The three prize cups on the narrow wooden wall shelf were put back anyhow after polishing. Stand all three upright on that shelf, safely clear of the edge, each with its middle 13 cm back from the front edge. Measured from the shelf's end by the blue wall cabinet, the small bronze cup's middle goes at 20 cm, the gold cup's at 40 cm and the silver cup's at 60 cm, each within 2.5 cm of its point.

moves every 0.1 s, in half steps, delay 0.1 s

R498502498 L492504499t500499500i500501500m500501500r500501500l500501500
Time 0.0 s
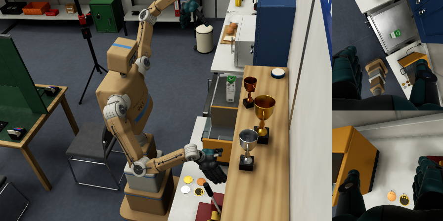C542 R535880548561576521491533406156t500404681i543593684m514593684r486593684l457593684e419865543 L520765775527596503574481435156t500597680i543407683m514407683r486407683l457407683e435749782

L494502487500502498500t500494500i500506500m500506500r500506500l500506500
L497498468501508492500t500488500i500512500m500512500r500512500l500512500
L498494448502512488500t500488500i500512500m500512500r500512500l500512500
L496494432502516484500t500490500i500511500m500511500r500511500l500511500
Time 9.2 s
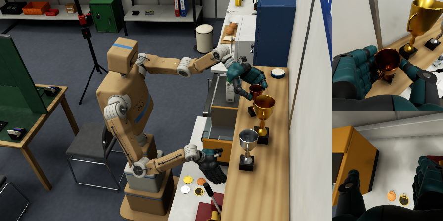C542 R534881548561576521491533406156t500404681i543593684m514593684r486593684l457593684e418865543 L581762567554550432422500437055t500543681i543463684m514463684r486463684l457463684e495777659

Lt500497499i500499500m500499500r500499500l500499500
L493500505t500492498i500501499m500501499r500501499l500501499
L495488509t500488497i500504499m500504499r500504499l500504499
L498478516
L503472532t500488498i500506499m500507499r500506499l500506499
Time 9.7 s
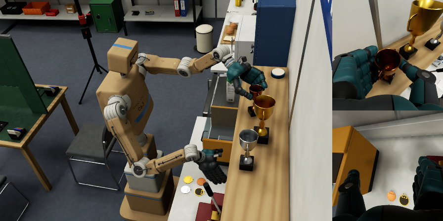C542 R534881548561576521491533406156t500404681i543593684m514593684r486593684l457593684e418865543 L581761567554550433422500437051t500541680i543463684m514463684r486463684l457463684e495776659

L508474549
L519486568t500489498
L526496577
L529504585
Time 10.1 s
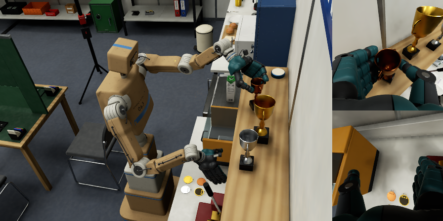C542 R534880548561576521491533406156t500404681i543593684m514593684r486593684l457593684e418865543 L584756575554550433422500437050t500540680i543464684m514464684r486464684l457464684e498774664

L530500588
L530500588
L530500588
L530500588
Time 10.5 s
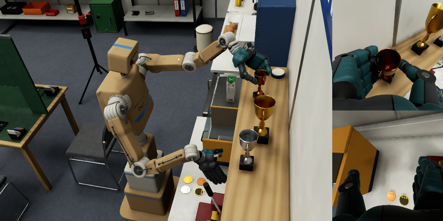C542 R535881548561576521491533406156t500404681i543593684m514593684r486593684l457593684e418865543 L592757593554550432422500437050t500540680i543464684m514464684r486464684l457464684e503777674

L530502587
L526500579
L523500571
L520500562
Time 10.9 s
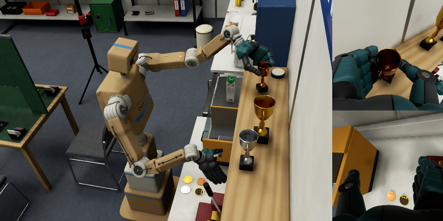C542 R534881548561576521491533406156t500404681i543593684m514593684r486593684l457593684e418865543 L600757610554550432422500438050t500540680i543464684m514464684r486464684l457464684e507777684

L516500552
L511500543
L505500534
L499500520
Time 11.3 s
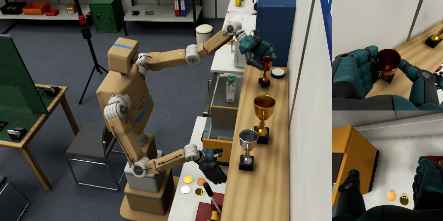C542 R535881548561576521491533406156t500404681i543593684m514593684r486593684l457593684e418865543 L605757621554550432422500438050t500540680i543464684m514464684r486464684l457464684e507775690

hold
hold
hold
hold
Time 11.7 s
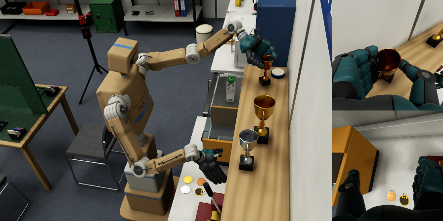C542 R535881548561576521491533406156t500404681i543593684m514593684r486593684l457593684e418865543 L606757623554550432422500438050t500540680i543464684m514464684r486464684l457464684e508775691

hold
L490500502
L490500500
L492500501
hold
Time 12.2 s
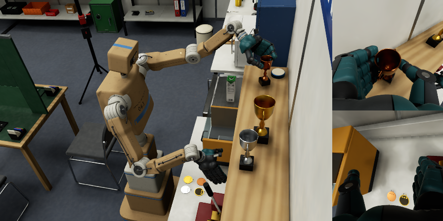C542 R535881548561576521491533406156t500404681i543593684m514593684r486593684l457593684e418865543 L606757623554550433422500437050t500540680i543464684m514464684r486464684l457464684e508775691

hold
L493508505
L492516503
L492518503
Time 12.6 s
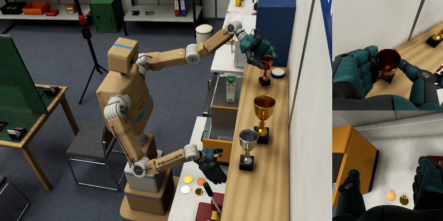C542 R534881548561576521491533406156t500404681i543593684m514593684r486593684l457593684e418865543 L606757623554550433422500437050t500540680i543464684m514464684r486464684l457464684e508775691

L492514503
L492512503
L492512503
hold
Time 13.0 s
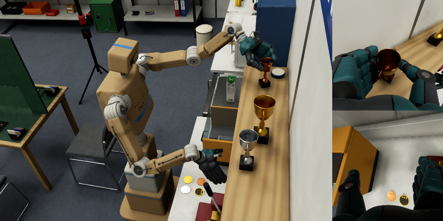C542 R535881548561576521491533406156t500404681i543593684m514593684r486593684l457593684e418865543 L606761623554550433422500437050t500540680i543464684m514464684r486464684l457464684e508779692

hold
L494502503t500492499i500504499m500505499r500504499l500504499
Lt500497500i500501500m500502500r500501500l500501500
Lt500501500i500499500m500499500r500499500l500499500
Lt500501500i500498500m500498500r500498500l500498500
